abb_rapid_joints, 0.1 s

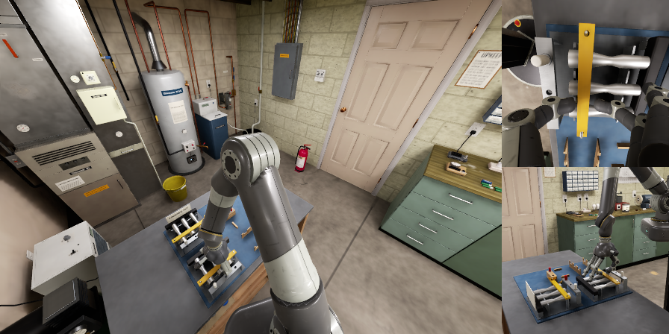R joints -11 35 19 131 -43 21 29, 402 187 81, 1 0 -100, 88 48 1, 29, tips 0 -28 158, 30 105 171, 0 25 161, -30 111 168. Torso joints 861. Base. Camera 24 135 924, 77 -20 -61, -26 -97 0
MoveAbsJ [-11.1,35.2,18.9,131.4,-43.0,20.7,29.0], vmax, fine, tool0;
g_MoveTo 29.3;
Set_thumb [0.0,-28.1,158.0];
Set_index [30.3,105.3,170.7];
Set_middle [0.0,24.5,161.4];
Set_ring [-30.3,111.1,168.2];
Set_torso [861.1];
Set_base [0.0,0.0,0.0];

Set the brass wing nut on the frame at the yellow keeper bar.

MoveAbsJ [-5.9,32.3,24.1,131.2,-40.8,25.8,22.6], vmax, fine, tool0;
g_MoveTo 30.8;
Set_thumb [0.0,-28.8,157.2];
Set_index [30.3,120.3,160.7];
Set_middle [0.0,25.8,160.4];
Set_ring [-30.3,117.0,163.1];
Set_base [-0.1,0.0,0.0];
